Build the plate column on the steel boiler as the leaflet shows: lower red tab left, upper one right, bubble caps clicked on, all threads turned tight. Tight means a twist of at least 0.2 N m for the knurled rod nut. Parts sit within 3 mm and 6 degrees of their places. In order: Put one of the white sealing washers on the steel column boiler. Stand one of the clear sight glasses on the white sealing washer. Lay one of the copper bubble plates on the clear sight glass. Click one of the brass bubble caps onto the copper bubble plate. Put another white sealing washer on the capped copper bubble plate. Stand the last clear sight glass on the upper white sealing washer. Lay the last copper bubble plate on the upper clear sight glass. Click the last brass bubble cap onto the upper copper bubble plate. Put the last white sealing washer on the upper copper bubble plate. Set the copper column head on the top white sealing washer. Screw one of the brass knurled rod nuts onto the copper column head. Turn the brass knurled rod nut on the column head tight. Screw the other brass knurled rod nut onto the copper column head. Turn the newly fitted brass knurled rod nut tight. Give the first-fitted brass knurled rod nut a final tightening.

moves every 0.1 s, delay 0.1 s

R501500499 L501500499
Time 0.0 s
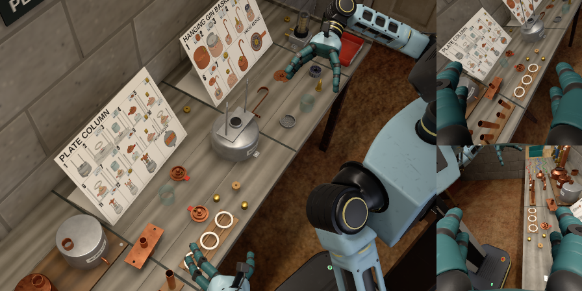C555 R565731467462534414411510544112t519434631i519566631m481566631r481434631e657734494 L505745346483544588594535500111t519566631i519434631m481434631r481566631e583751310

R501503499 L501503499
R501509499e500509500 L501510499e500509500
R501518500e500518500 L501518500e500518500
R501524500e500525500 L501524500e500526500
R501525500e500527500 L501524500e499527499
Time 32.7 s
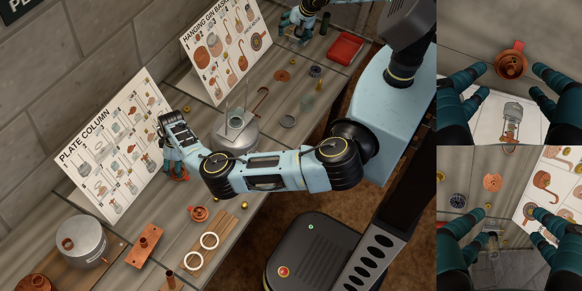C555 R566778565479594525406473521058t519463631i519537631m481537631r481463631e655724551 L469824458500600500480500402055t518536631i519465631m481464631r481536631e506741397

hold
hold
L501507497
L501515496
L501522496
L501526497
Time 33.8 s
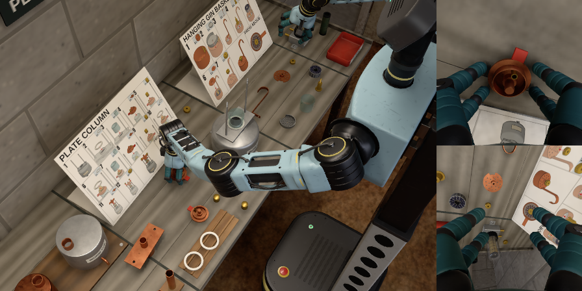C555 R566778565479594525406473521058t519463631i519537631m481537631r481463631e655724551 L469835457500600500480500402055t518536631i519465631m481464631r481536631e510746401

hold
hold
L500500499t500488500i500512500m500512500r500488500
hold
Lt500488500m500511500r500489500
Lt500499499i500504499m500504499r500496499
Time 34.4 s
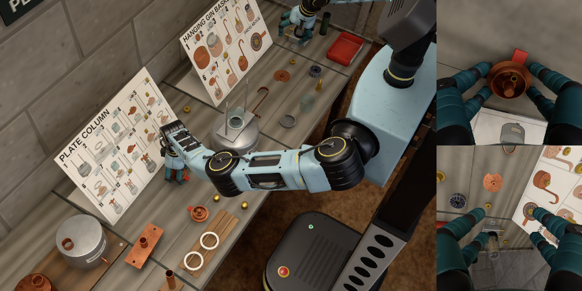C555 R566778565479594525406473521058t519463631i519537631m481537631r481463631e654724551 L469836457500600500480500402043t518529632i519470631m481470632r481530631e510746401

Lt500494498i500512497m500512497r500488497
Lt500489496i500520494m500520494r500481494
Li500519495m500519495
hold
Lt500490498
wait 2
L501490499
L501479499500501500500
L501461499501505501500
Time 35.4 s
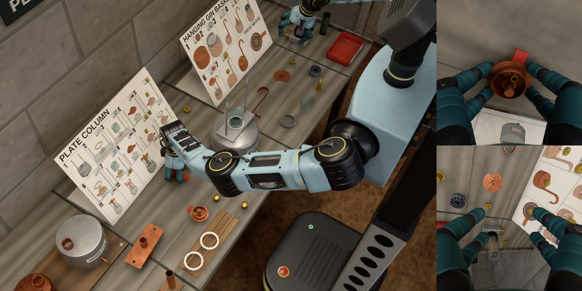C555 R566778565479594525406473521058t519463631i519537631m481537631r481463631e655724551 L469835457500600500480500402041t519529630i519471631m481471631r481529631e509745400

L501447499502510503500
L502432498505518508500e482468461
L503423498507525515500
L506418499509530521500
L509416501510533524500
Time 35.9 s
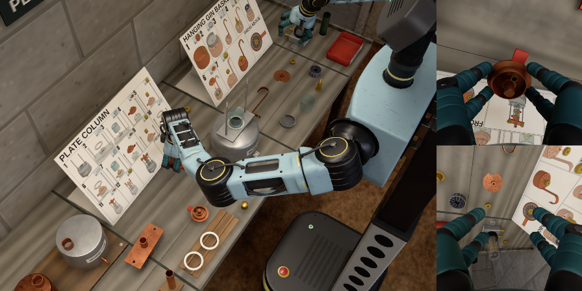C555 R566778565479594525406473521058t519463631i519537631m481537631r481463631e655724551 L469812457489599507460502408041t519529630i519471631m481471631r481529631e503734383

L514416504506536522500
L519416508501538518500
L526419515496539513500
L534425522493540509500e495471507
Re500502500 L545436530491541505500e493473523
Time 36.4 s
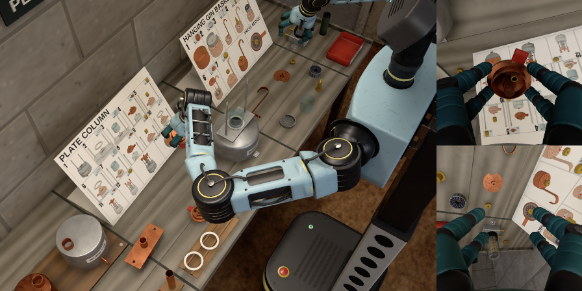C555 R566778565479594525406473521058t519463631i519537631m481537631r481463631e654724551 L475779461471593522422491438041t519529630i519471631m481471631r481529631e502722374

L554448537489541501500e493476538
L562462542485540495500
R501499499 L565472545480538489500
L566482546479535487500
L565489545480532487500
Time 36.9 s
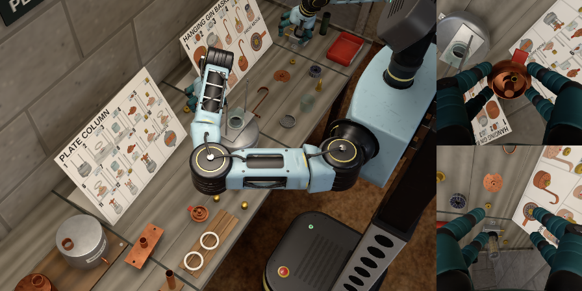C555 R566778565479594525406473521058t519463631i519537631m481537631r481463631e654724551 L497762476486598516401488489041t519529630i519471631m481471631r481529631e500714395

L557498539485526490500
L547506530490520494500
L532522519495514497500e512507533
L519536510498509499500e507513516
L509550504e504520506
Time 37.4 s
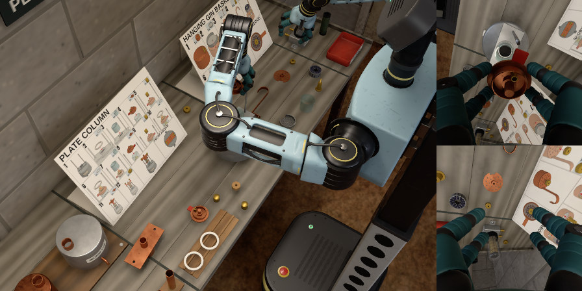C555 R566778566479594525406473521058t519463631i519537631m481537631r481463631e655724551 L516765490499600500402499521041t519529630i519471631m481471631r481529631e505715414

L503557501
L501558499
L500555498501500500500
L500545498
L500534498
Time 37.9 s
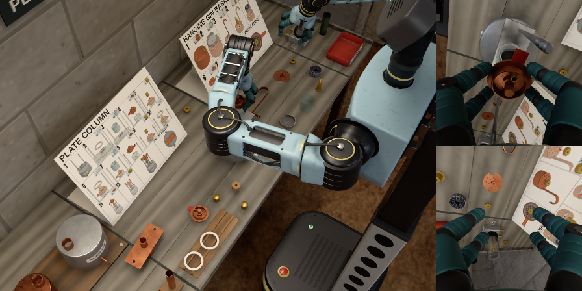C555 R566778565479594525406473521058t519463631i519537631m481537631r481463631e655724551 L517787491500600499403500524041t519529630i519471631m481471631r481529631e507725415

L500520498
hold
hold
hold
hold
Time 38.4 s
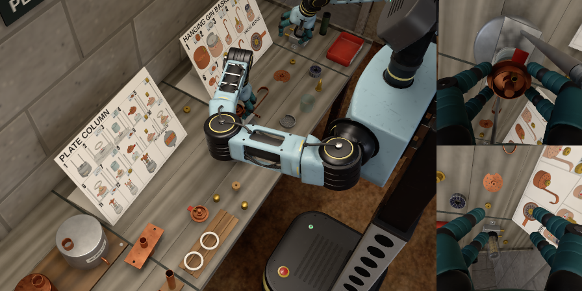C555 R566778565479594525406473521058t519463631i519537631m481537631r481463631e655724551 L517794491500600500403500523041t519529630i519471631m481471631r481529631e507728415

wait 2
Li501518495m501518495r501482495
L500499498
hold
Lt499491498i501518495m501518495r501482495
Li501518495m501518495r501482495
Li501518495m501518495r501482495
Li501518495m501518495r501482495
Li501518495m501518495r501482495
L500501498i501518495m501518495r501482495
L500503498i501518495m501518495r501482495
L500506498i501518495m501518495r501482495
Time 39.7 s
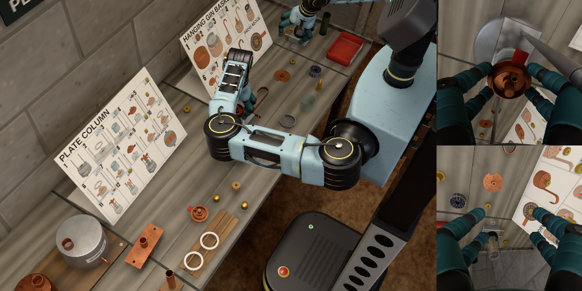C555 R566778565479594525406473521058t519463631i519537631m481537631r481463631e655724551 L517794491500600500403500523041t518529630i519471631m481471631r481529631e507728415

L500508498i501518495m501518495r501482495
L501507499i501518495m501518495r501482495
L501505499i501518495m501518495r501482495
L501503499i501518495m501518495r501482495
Li501518495m501518495r501482495
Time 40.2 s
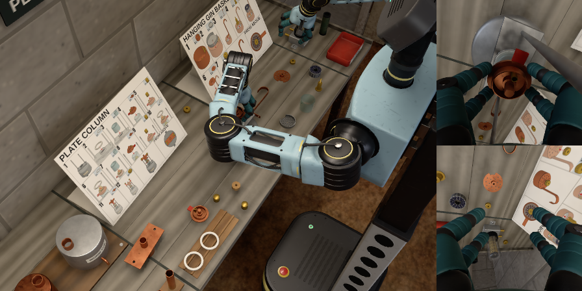C555 R566778565479594525406473521058t519463631i519537631m481537631r481463631e655724551 L517797491500600500403500523041t518529630i519471631m481471631r481529631e508729415

L500500498i501518495m501518495r501482495
Li501518495m501518495r501482495
L500500498500499500500i501518495m501518495r501482495
Li501518495m501518495r501482495
Li501518495m501518495r501482495
L500500498500500500500i501518495m501518495r501482495
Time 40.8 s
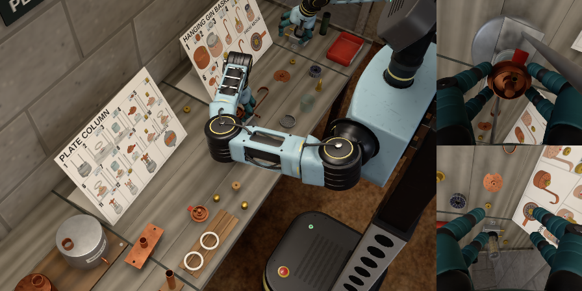C555 R566778565479594525406473521058t519463631i519537631m481537631r481463631e655724551 L517797491500600500403500523041t518529630i519472631m481471631r481529631e508729415

Lt500495499i501509498m501509498r501491498
Lt500501500i500499500m500499500r500499500
Lt500502500i500498500m500498500r500502500
Lt500504500i500496500m500496500r500504500
L501500499t500504500i500496500m500496500r500504500
Li500497500m500497500
hold
Li500498500m500498500
Lr500501500
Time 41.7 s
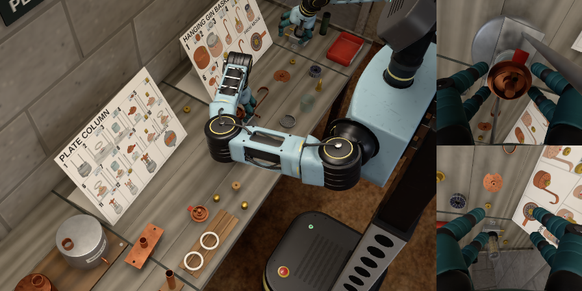C555 R566778565479594525406473521058t519463631i519537631m481537631r481463631e655724551 L517797491500600500403500523052t518534630i519466631m481465631r481534631e508730415

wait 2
L500489498
L500478498
L500462498e496482500
L500450499e495474499
L500441499
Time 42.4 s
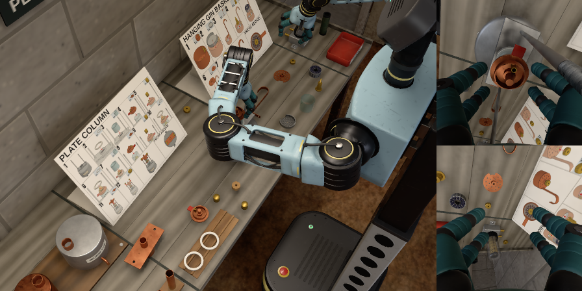C555 R566778565479594525406473521058t519463631i519537631m481537631r481463631e655724551 L517790491500600500403500523053t518534630i519465631m481465631r481535631e507727415

L500437498t500494500i500506500m500506500r500494500
L500437497500499500500t500499500i500502500m500502500r500498500
L499442494501498500500t500495500i500509499m500509499r500491499
L496455483502495501500t500496500i500505500m500505500r500495500
L491469470505491503500
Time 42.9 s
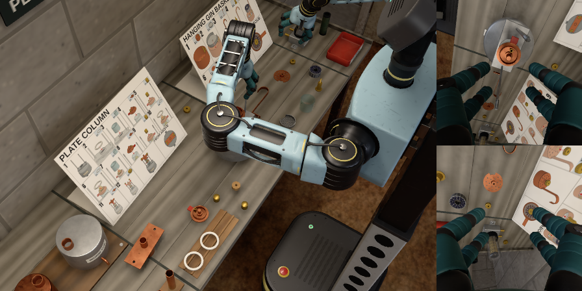C555 R566778565479594525406473521058t519463631i519537631m481537631r481463631e655724551 L517764489499600501402499521042t518530630i519472630m481471630r481528630e505715413

L485484454510486506500t500496501i500504501m500504501r500496501
L481496440515481509500t500496501i500504501m500504501r500496501
L477506428518475510500t500498500i500501500m500501500r500499500e492506406
L476515421518471509500t500494499i500508498m500509498r500491498e502507396
L476526421511467504500t500499500i500501500m500501500r500499500
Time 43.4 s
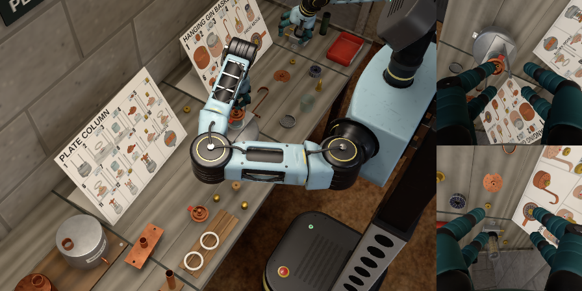C555 R566778565479594525406473521058t519463631i519537631m481537631r481463631e655724551 L509762467485597519401486493032t518524631i519476631m481476631r481524631e500715382

L478538425504465497500t500495499i500508498m500508498r500492498
L480552436500464493500t500501501i500498501m500498501r500503501
L482565446500463492500
L487575458502464495500r500504501
L491581467505466498500t500501500
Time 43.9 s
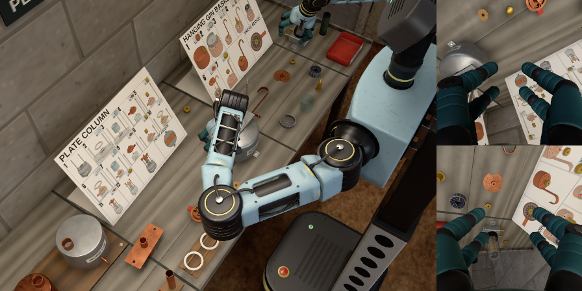C555 R566778565479594525406473521058t519463631i519537631m481537631r481463631e654725551 L500783443482597515416493446029t518523631i519477631m481478631r481523631e507722358

L495584476507469500500
L497583483507472500500e507526498
L499577488506478500500e504524505
L500567493505484500500
L502552496
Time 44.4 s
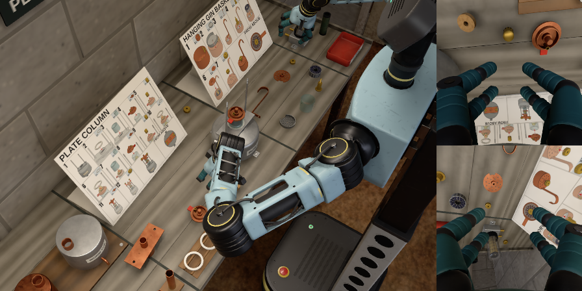C555 R566778565479594525406473521058t519463631i519537631m481537631r481463631e654724551 L498815436477596515441499420030t518524631i519477631m481477631r481523631e510732357

L502537498
L502522499
hold
hold
hold
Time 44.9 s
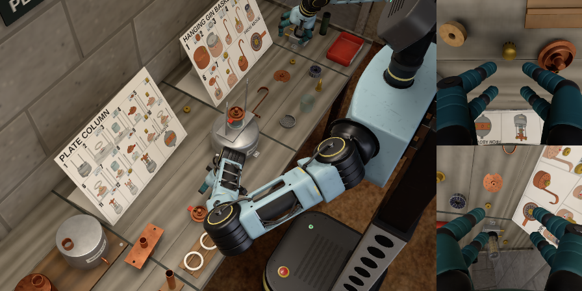C555 R566778565479594525406473521058t519463631i519537631m481537631r481463631e654724551 L499824436476596516443500418030t518524631i519477631m481477631r481523631e510736359

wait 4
L500499500
hold
hold
L500509500501499500500
L500519500
L501525500
L501524500
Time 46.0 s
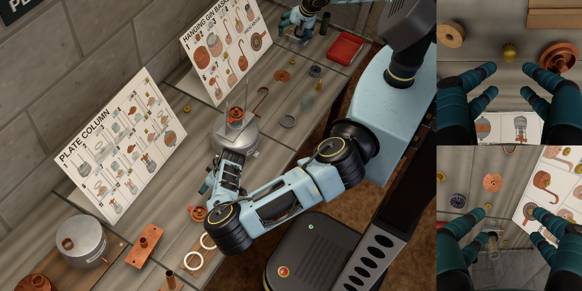C555 R566778565479594525406473521058t519463631i519537631m481537631r481463631e654724551 L498828436476596516444500417030t518524631i519477631m481477631r481523631e510738361

L501516499
L501509499
L501503499
Lt500494500i500506500m500506500r500494500
Lt500496500i500502500m500503500r500498500
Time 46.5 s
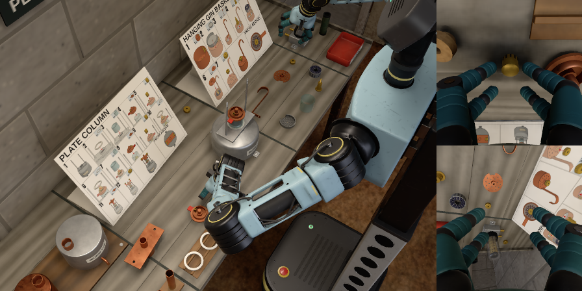C555 R566778565479594525406473521058t519463631i519537631m481537631r481463631e654724551 L499833436476596517444500417030t518524631i519477631m481477631r481523631e511740362

Lt500495499i500508498m500508498r500492498
Lt500495500i500505500m500506500r500495500
Lt500495500
Lt500501501i500500501m500504501r500497501
Lt500502500i500498500m500504500r500496500
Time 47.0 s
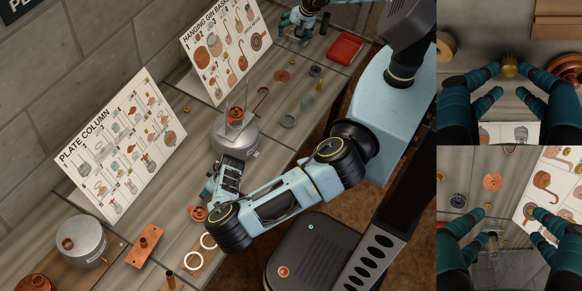C555 R566778565479594525406473521058t519463631i519537631m481537631r481463631e654724551 L499833436476596517444501417018t518517631i519482631m481485631r481516631e511740362

Lt500497499i500504499m500503499r500498499
Lt500491497i500511496m500508496r500492496
Lt500487496i500516494m500513494r500487494
Lt500488496i500517493m500513494r500487494
Li500517493r500491496
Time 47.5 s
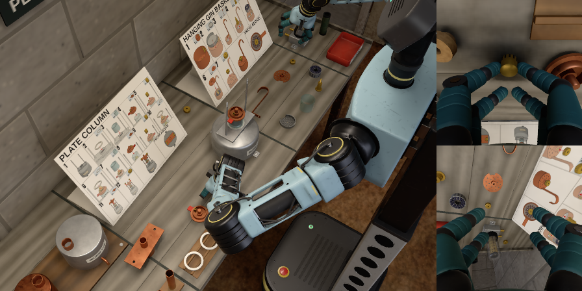C555 R566778565479594525406473521058t519463631i519537631m481537631r481463631e654724551 L499833436476596517444501417015t518515631i519483631m481494628r481507628e511740362

Lt500493498i500513496m500503499r500498500
Lt500496499i500508498m500498501r500502501
hold
hold
L500490499i500509497
